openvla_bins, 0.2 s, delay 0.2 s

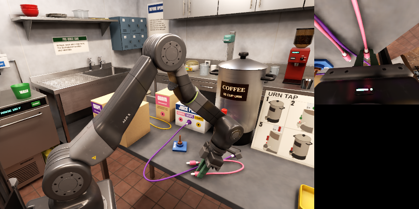R 175 280 722, -40 85 35, -2 38 -93, 17. Camera 1396, -4 -92 -38

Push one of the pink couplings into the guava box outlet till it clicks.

123 94 127 124 147 136 0
